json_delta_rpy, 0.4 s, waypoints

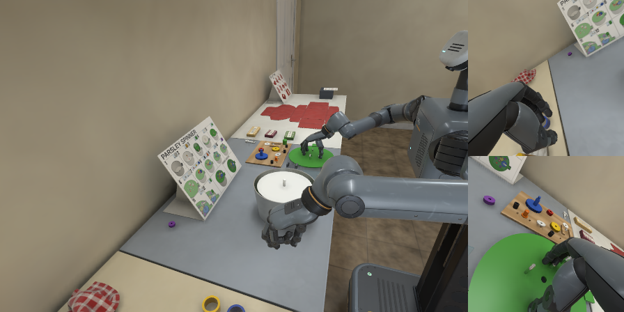R 501 -248 29, 0 -1 -100, 96 -27 0, 73, tips 17 4 124, 27 88 126, 6 99 124, -16 89 121. L 475 519 189, -1 -1 -100, -97 -25 1, 23, tips 16 -27 124, 25 -67 125, 6 -67 125, -13 -40 66. Base. Camera 386 961 662, 37 -80 -47, -92 -38 -7

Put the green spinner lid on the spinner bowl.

{"right": {"position": {"x": 0.5, "y": 10.5, "z": 26.6}, "grip": 0.59, "thumb": {"thumb_x": 0.0, "thumb_y": 12.7, "thumb_z": 0.0}, "index": {"index_x": 0.0, "index_y": -2.0, "index_z": 0.0}, "middle": {"middle_x": 0.0, "middle_y": -11.2, "middle_z": 0.0}, "ring": {"ring_x": -0.2, "ring_y": -0.3, "ring_z": 0.0}}, "left": {"position": {"x": -0.2, "y": 0.1, "z": 0.1}, "thumb": {"thumb_x": 0.1, "thumb_y": 0.1, "thumb_z": 0.0}, "index": {"index_x": -0.5, "index_y": -0.1, "index_z": 0.0}, "middle": {"middle_x": 0.0, "middle_y": -0.1, "middle_z": 0.0}, "ring": {"ring_x": -0.2, "ring_y": -0.1, "ring_z": -0.7}}}
